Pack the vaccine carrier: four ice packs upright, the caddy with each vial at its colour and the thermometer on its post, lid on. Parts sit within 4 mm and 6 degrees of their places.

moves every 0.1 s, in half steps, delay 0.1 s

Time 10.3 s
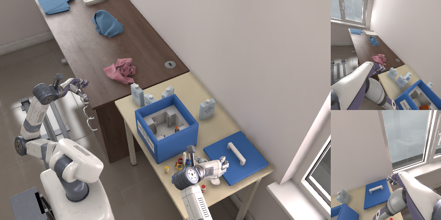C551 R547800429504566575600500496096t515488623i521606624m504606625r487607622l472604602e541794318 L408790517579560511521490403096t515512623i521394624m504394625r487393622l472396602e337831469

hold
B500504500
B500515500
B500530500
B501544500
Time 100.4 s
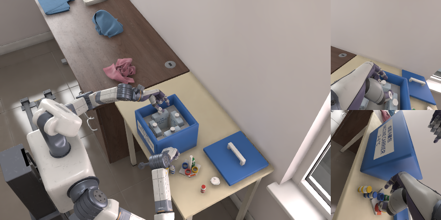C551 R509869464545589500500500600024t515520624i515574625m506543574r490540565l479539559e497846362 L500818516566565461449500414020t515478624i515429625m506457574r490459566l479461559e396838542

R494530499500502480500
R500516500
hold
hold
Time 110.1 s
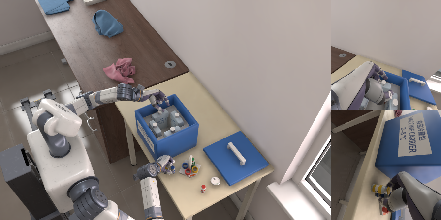C551 R508883464565576500501500600008t515530624i515563626m507545562r490543556l478542551e490853359 L500818516566565461449500414020t515478624i515429625m506457574r490459566l479461559e396838542

Rt500495500i500504500
R500504500t501489500i500511500m500500502r500498502l500499501
Rt500491500m500499508r500498506l501498505
Rt500495500r500500505l500499504
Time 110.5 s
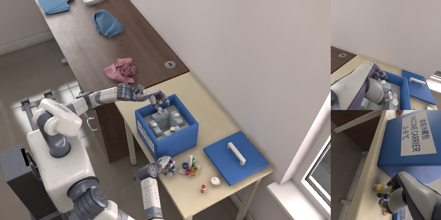C551 R508885464564577499501501600021t515522625i515571626m507545563r490541557l478541551e489854359 L500818516566565461449500414020t515478624i515429625m506457574r490459566l479461559e396838542

Ri500502500m499499511r500500503l501498504
Rm499500508r500500502l501499504
Rm500500504r500500502l501499504
Rr500500502l500501503
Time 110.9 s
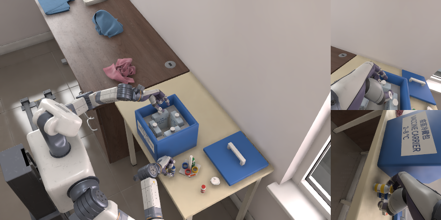C551 R508885464564576499501501600025t515519625i515575626m506543575r490541562l479539558e489854359 L500818516566565461449500414020t515478624i515429625m506457574r490459566l479461559e396838542

R500498500m500500499r500500502l500500501
R496484501r500500502l500500501
R490466500r500500502
R486454501
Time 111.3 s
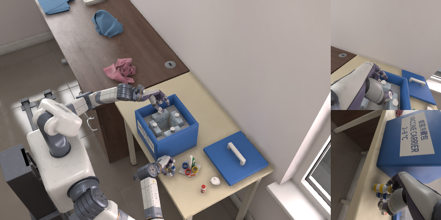C551 R508883464565576499501500600025t515519625i515575626m506543574r490541565l478539559e489854359 L500818516566565461449500414020t515478624i515429625m506457574r490459566l479461559e396838542

R486456501r500499501
R490470500
R496486501
hold
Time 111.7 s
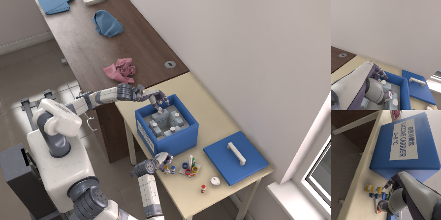C551 R505875464564576499501500600025t515519625i515575626m506543574r490540566l478539560e491853361 L500818516566565461449500414020t515478624i515429625m506457574r490459566l479461559e396838542

hold
hold
R502488499501500504500
R502476499500500507500
R506478501500500507500
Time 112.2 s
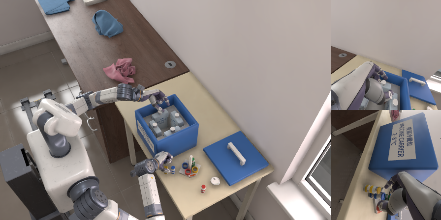C551 R506873464563578499501500600025t515519625i515575626m506543574r490540566l478539560e491852361 L500818516566565461449500414020t515478624i515429625m506457574r490459566l479461559e396838542

R507494500500500507500
R509510498
R509518498
R504516499
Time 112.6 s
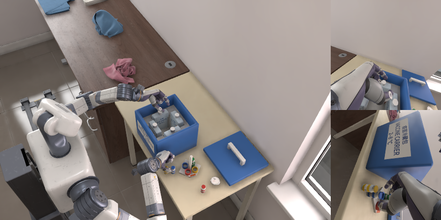C551 R507873464560580499501500600025t515519625i515575626m506543574r490540566l478539560e493851361 L500818516566565461449500414020t515478624i515429625m506457574r490459566l479461559e396838542

hold
hold
hold
hold
R501516502
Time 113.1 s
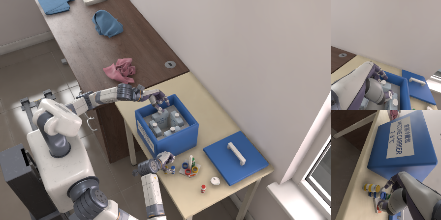C551 R507874463560580499501500600025t515519625i515575626m506543574r490540566l478539560e492851360 L500818516566565461449500414020t515478624i515429625m506457574r490459566l479461559e396838542

R503532500t500505500i500494500
R504538499
R507532500t500505500i500493500
R506520501t500505500i500493500
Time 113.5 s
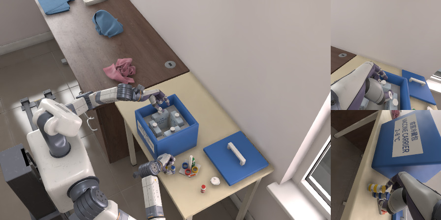C551 R508880463560580499501500600018t515524625i515570626m506543574r490540566l478539560e491853359 L500818516566565461449500414020t515478624i515429625m506457574r490459566l479461559e396838542

Rt500504500i500493500
R500500500t500504500i500493500
Rt500505500i501493500
Rt500505500i501493500
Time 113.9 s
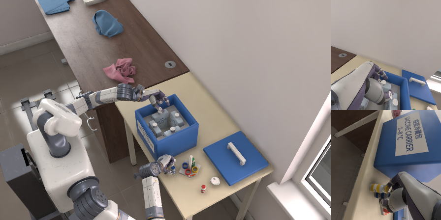C551 R508882464560580500501500600010t515528625i515562626m506543574r490540566l478539560e490853359 L500818516566565461449500414020t515478624i515429625m506457574r490459566l479461559e396838542

Rt500504499i501494498
Rt501509497i501490496m500500497r500500498l501501498
Rt501515495i502485494r500500497
Rt502516495m500500497r500500497l501500497
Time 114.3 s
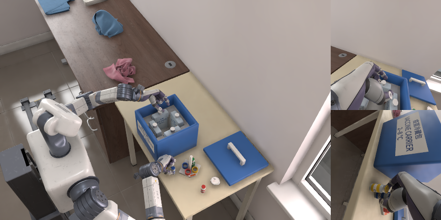C551 R508882464560580500501500600008t515528624i516559626m506544572r490540564l479540558e490853359 L500818516566565461449500414020t515478624i515429625m506457574r490459566l479461559e396838542

Rt501517495i502486495m500500497r500500497l501500497
Rm500500497r500500497
Rt502516496m500500497r500500497l500500498
Rm500500497r500500497l500500498
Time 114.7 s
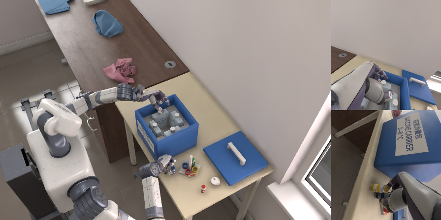C551 R508882464560580499501500600007t515529624i516559626m506544569r490540561l479539555e490853359 L500818516566565461449500414020t515478624i515429625m506457574r490459566l479461559e396838542

R503488500
R507466502m500500497r500501497l500501498
R523448510
R545442523m500500497l500501498
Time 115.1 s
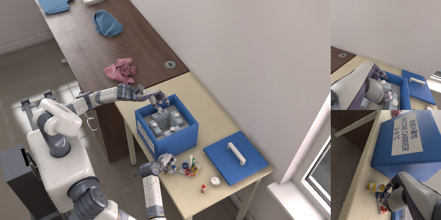C551 R509878464560580500501500600008t515529625i516559626m506544566r490540558l479540553e491852359 L500818516566565461449500414020t515478624i515429625m506457574r490459566l479461559e396838542

R563452530
R568466534m500501498r500501499l500501499e534470532
R555490526e522478523
R535510516
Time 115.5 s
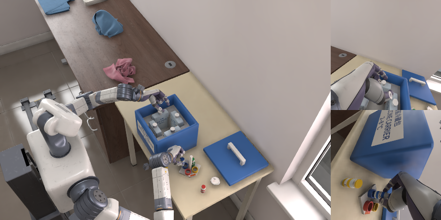C551 R522869470560580499501500600008t515529625i516559626m506545563r490541557l478541551e497847365 L500819516566565461449500414020t515478624i515429625m506457574r490459566l479461559e396838542

R516518508500500500500t502516495r500502499
hold
hold
hold
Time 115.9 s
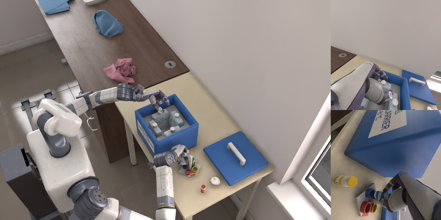C551 R525871471560580499501500600008t515529624i516560626m506545563r490543556l478541551e498846367 L500818516566565461449500414020t515478624i515429625m506457574r490459566l479461559e396838542

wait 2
R497508500
R496516498498500501500
R496522498
R497520500
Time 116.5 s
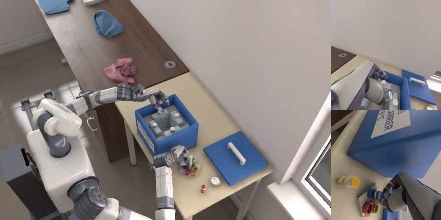C551 R524873471560580499501501600008t515529624i516560626m506545563r490543556l478541551e498846367 L500818516566565461449500414020t515478624i515429625m506457574r490459566l479461559e396838542

R498520501
R501518502
R500518500
R500518500
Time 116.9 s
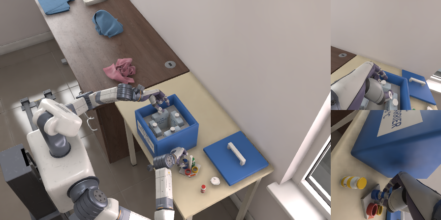C551 R524877471560580499501501600008t515529624i516560626m506545563r490543556l478541551e497848367 L500818516566565461449500414020t515478624i515429625m506457574r490459566l479461559e396838542

R500512500
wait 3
Rt501508498i501493498
Rt501500500i500499500
Rt500498500i500502500
Rt500496500i499504500
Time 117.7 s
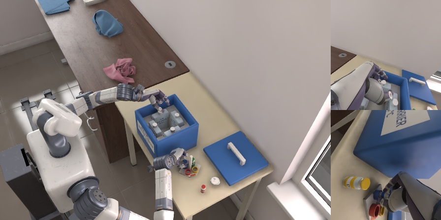C551 R524879471560580499501501600009t515528624i515560626m506545563r490543556l478541551e496849366 L500818516566565461449500414020t515478624i515429625m506457574r490459566l479461559e396838542

Rt500493500i499510500m500500502r500499502l500499501
Rm500501504r500496503l500499504
Rt500499500i500505500m500499507r500499505l500499503
Rm500499504r500499504l501499505
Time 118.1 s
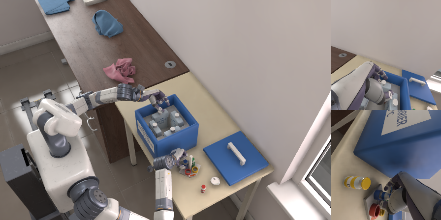C551 R524879471560580499501501600021t515521625i515570626m506545566r490540558l478540553e496849366 L500818516566565461449500414020t515478624i515429625m506457574r490459566l479461559e396838542

Rm500498505r499501505l501499504
Rt500501500m500499504r500499505l501499504
R497488500t500496500i500504500l500500502
R493470500500502503500m500500502r500500502l500500502
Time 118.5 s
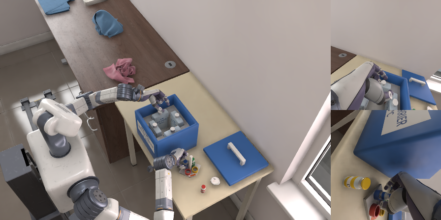C551 R524879471560580499501501600018t515523625i515570626m507543571r490541564l479539558e496849366 L500818516566565461449500414020t515478624i515429625m506457574r490459566l479461559e396838542

R490454500501508514500m500501502r500500501l500500501
R489450498501518532500
R491450494504526545500
R488454491506528551500
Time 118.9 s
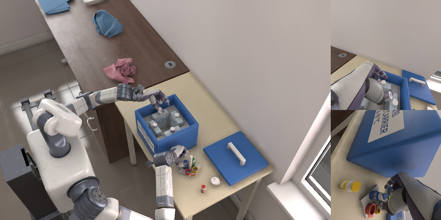C551 R522872471551586496507501600024t515519625i515574626m507544574r490540566l478539560e498847369 L500818516566565461449500414020t515478624i515429625m506457574r490459566l479461559e396838542

R485458486510530553500
R480464480513530553500
R476474475517532552500
R477484472520532553500
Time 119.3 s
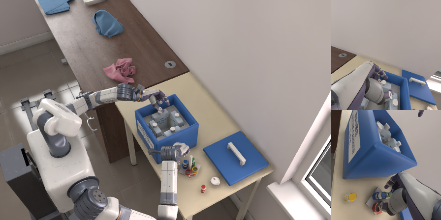C551 R517864468515599495527501596025t515519625i515574626m507544574r490540566l478539560e499846371 L500818516566565461449500414020t515478624i515429625m506457574r490459566l479461559e396838542

R474494472521530552500
R473506470523530550500
R471518472527530550500
R474530475529530546500
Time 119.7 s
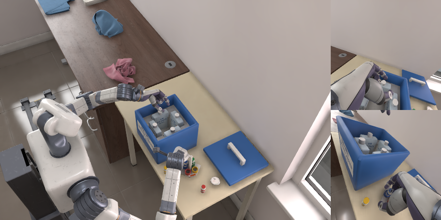C551 R510862462475596514550501587025t515519625i515574626m507544574r490540566l478539560e490854361 L500818516566565461449500414020t515478624i515429625m506457574r490459566l479461559e396838542

R477540480531530544500
R480548487534530542500
R487550492531526534500
R490546500522518523500
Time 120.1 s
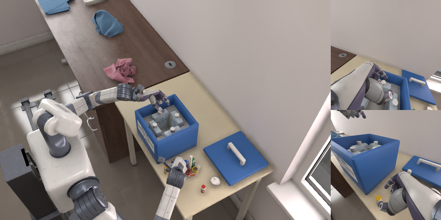C551 R505868460455581538565500576025t515519625i515574626m507544574r490540566l478539560e478860353 L500818516566565461449500414020t515478624i515429625m506457574r490459566l479461559e396838542

R494532502511510512500
R497516502504504505500
hold
R500500500
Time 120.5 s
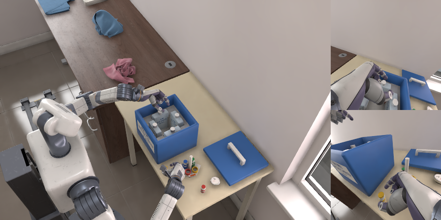C551 R503875460451571550572500570025t515519625i515574626m507544574r490540566l478539560e470865350 L500818516566565461449500414020t515478624i515429625m506457574r490459566l479461559e396838542

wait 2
R496514505
R493530510502498499500t500506500i500493500
R491538512
R492532509t500506500i500493500
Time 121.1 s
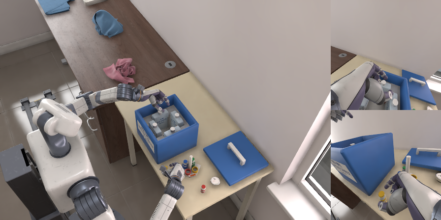C551 R503878461450571550571500570023t515520625i515573626m507544574r490540566l478539560e469865351 L500818516566565461449500414020t515478624i515429625m506457574r490459566l479461559e396838542

R495518504t500505500i500492500
R498506501t500505500i500493500
Rt500505500i501492500
Rt500505500i501492500
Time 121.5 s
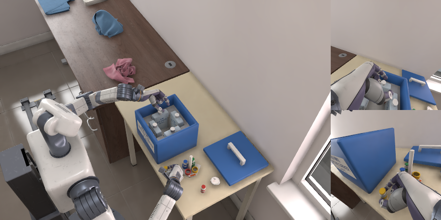C551 R502882462450571550571500570011t515528625i515563626m507544574r490540566l478539560e467866351 L500818516566565461449500414020t515478624i515429625m506457574r490459566l479461559e396838542

Rt500505499i501493498m500500499
Rt501510496i502488495m500500497r500500497l500500498
Rt502516495i503485494l501500497
Rm500500497r500500497
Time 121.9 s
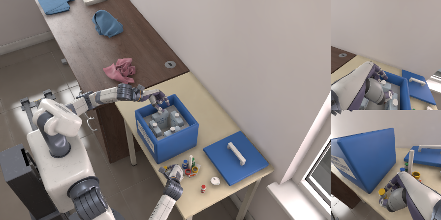C551 R502882463451571550571500570009t515528625i516560626m507544573r490540565l478539559e467866351 L500818516566565461449500414020t515478624i515429625m506457574r490459566l479461559e396838542

Rt501515496m500500497r500500497l501501497
Rm500500497r500500497
R500500500m500500497r500500497l500500498
Rt502515496i501486495m500500497r500500497l500500498
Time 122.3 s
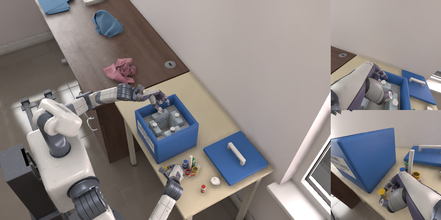C551 R502882463451571550571500570008t515529624i517560626m507544569r490540561l479540555e467866351 L500818516566565461449500414020t515478624i515429625m506457574r490459566l479461559e396838542

hold
R498492497m500500497r500501498l500501498
R495478494
R486470481500504500500
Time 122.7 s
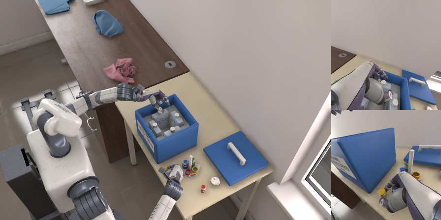C551 R501882462450571550571500570008t515529624i516560626m507544566r491540558l479540553e467866351 L500818516566565461449500414020t515478624i515429625m506457574r490459566l479461559e396838542

R473472460500506500500m500501498r499501499l500501499
R473476445500508500500
R495472441500508500500
R532470453500510500500r500501499l500500499
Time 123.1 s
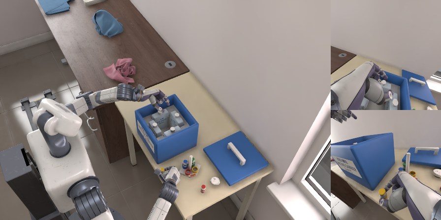C551 R497876455453571552574499568009t515529624i516560626m507545564r490541557l478541552e464865344 L500818516566565461449500414020t515478624i515429625m506457574r490459566l479461559e396838542

R568470471498512501500
R595474493501514502500
R607480512501514502500
R607488529500514500500
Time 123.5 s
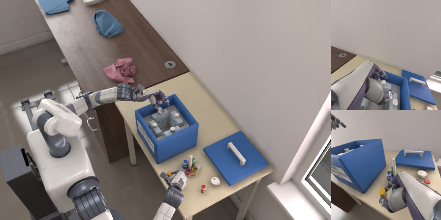C551 R509870449457571556579500561009t515529624i516560626m507545563r490542556l478541551e468861340 L500818516566565461449500414020t515478624i515429625m506457574r490459566l479461559e396838542

R604494542499514498500
R595502549499514498500
R581506551500514500500
R559512545500510500500
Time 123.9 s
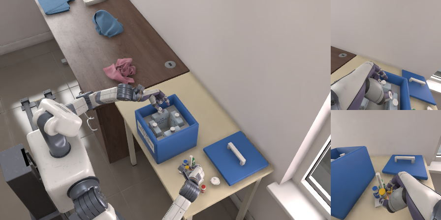C551 R533869458463571560585500553009t515529624i516560626m507545563r490542556l478541551e481860356 L500818516566565461449500414020t515478624i515429625m506457574r490459566l479461559e396838542

R536516531
R516516515499504498500
hold
hold
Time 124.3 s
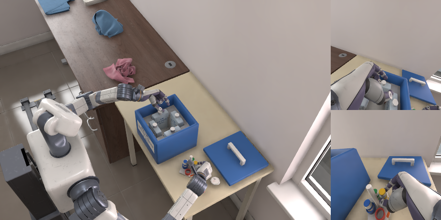C551 R540871463465571561587500550009t515529624i516560626m507545563r490542556l478541551e483860361 L500818516566565461449500414020t515478624i515429625m506457574r490459566l479461559e396838542

hold
hold
hold
R500508500
R500516500498498501500
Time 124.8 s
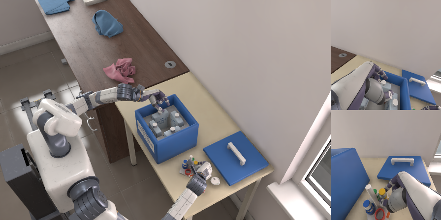C551 R540872464466571561587500549009t515529624i516560626m507545563r490542556l478541551e482860361 L500818516566565461449500414020t515478624i515429625m506457574r490459566l479461559e396838542

R500520500
R501520502
R500520500
R500520500t503515495i502487495r500501500
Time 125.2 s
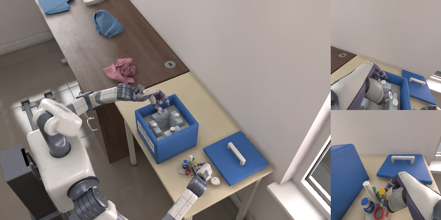C551 R540876464465571561587501550009t515529624i516560626m507545563r490542556l478541551e482860362 L500818516566565461449500414020t515478624i515429625m506457574r490459566l479461559e396838542

R500518500
R500516500
R500510500
hold
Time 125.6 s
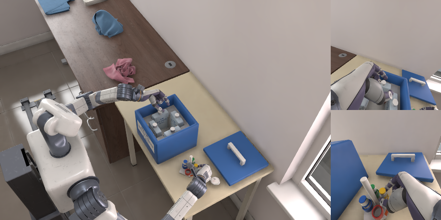C551 R540879464465571561587501550008t517529624i515561626m507545563r490543556l478541551e481861362 L500818516566565461449500414020t515478624i515429625m506457574r490459566l479461559e396838542

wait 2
Rt500507499i501493498
Rt500499500i500499500
Rt500498500i500502500
Rt500497500i499504500
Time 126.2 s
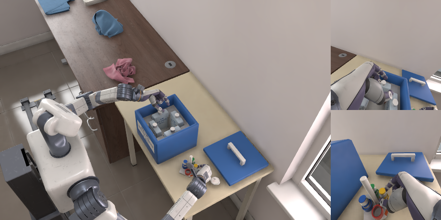C551 R540879464465571561587501550010t516528624i515561626m507545563r490543556l478541551e481861362 L500818516566565461449500414020t515478624i515429625m506457574r490459566l479461559e396838542

Rt500494500i500509500m500500502r500499502l500499501
Rt499494500m500499506r500500504l501497503
Rt499499500i500505500m500499504r500499504l501498505
Rm499499507r500497504
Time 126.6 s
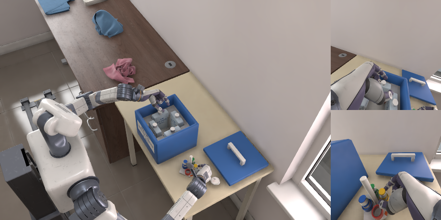C551 R540879464465571561587501550020t516522624i515570626m507544567r490542559l478539553e481861362 L500818516566565461449500414020t515478624i515429625m506457574r490459566l479461559e396838542

Rr500497504
Rm500500502r500499505l500501503
R502490496t500496500i500504499m500500502l500500504
R504472489500502500500m500500502r500500502l500500502
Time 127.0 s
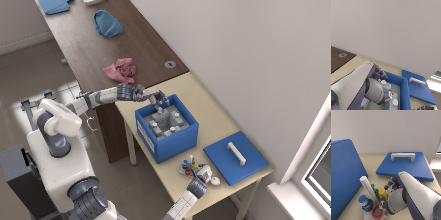C551 R540879464465571561587501550018t515524624i515571626m506544572r490540564l479539557e481861362 L500818516566565461449500414020t515478624i515429625m506457574r490459566l479461559e396838542

R510460470500506500500i500503500r500500501l500500501
R516462445502512499500
R520474420502518499500m500500501
R521482404500524500500
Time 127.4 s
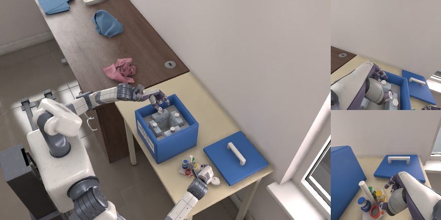C551 R542872456469571563590500544024t515520624i515575625m506544574r490540566l478539559e480860354 L500819516566565461449499414020t515478624i515429625m506457574r490459566l479461559e396838542

R520492400500526500500
R519502408500522500500
R515514431500516500500
R509522458500512500500
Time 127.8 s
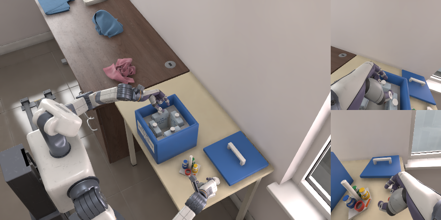C551 R546871438479571567595500530024t515520624i515575626m506543574r490540566l478539559e475859344 L500818516566565461449500414020t515478624i515429625m506457574r490459566l479461559e396838542

R504524482
hold
hold
hold
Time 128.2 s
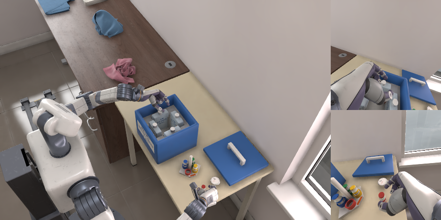C551 R548875433482571568597500525024t515520624i515575626m506543574r490540566l478539559e472859340 L500818516566565461449500414020t515478624i515429625m506457574r490459566l479461559e396838542

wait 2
R499518506503500500500
R497534510t500504500i500495500
R497540512
R497532510t500504500i500495500
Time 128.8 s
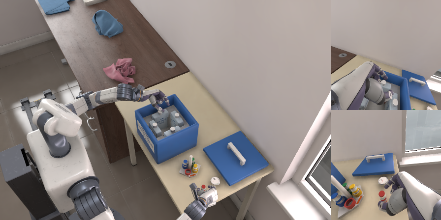C551 R547879434482570569597500525021t515522624i515572626m506543574r490540566l478539559e470861342 L500818516566565461449500414020t515478624i515429625m506457574r490459566l479461559e396838542

R498520507t500504500i500494500
hold
Rt500503500i500494500
Rt499503500i500494500
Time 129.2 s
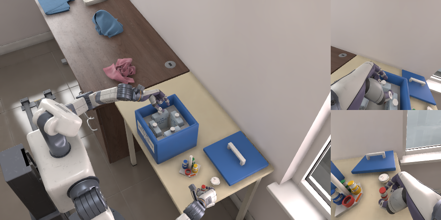C551 R547882435482570569597500525014t516526624i515567626m506543574r490540566l478539559e469862343 L500818516566565461449500414020t515478624i515429625m506457574r490459566l479461559e396838542

Rt499503500i500494500
Rt500504500i501494500
Rt500502500i500496499
Rt501507498i501492497m500500498r500500498l501500499
